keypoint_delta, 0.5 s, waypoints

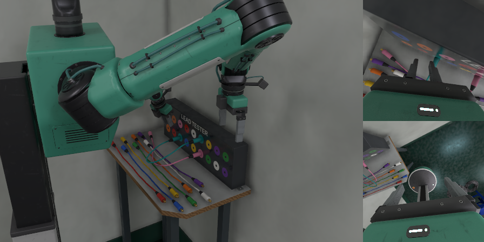R 149 518 1049, 0 100 0, 31 0 -95, 110. L -68 805 1708, 30 91 29, 71 -1 -71, 30. Base. Camera 1738, 0 42 91, 100 0 0

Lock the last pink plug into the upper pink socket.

R501500501 L460506573460499557433498505 B500500500
